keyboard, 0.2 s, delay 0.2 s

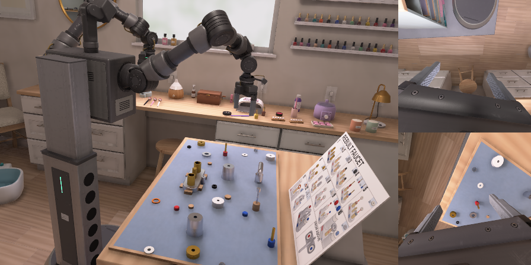R 230 411 1384, 0 100 0, 48 0 -88, 110. L -260 360 1753, 0 100 0, -90 0 44, 110. Base. Camera 619, 2 36 93, 100 -6 0

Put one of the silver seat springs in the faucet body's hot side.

R> d3 f4 s9 q7
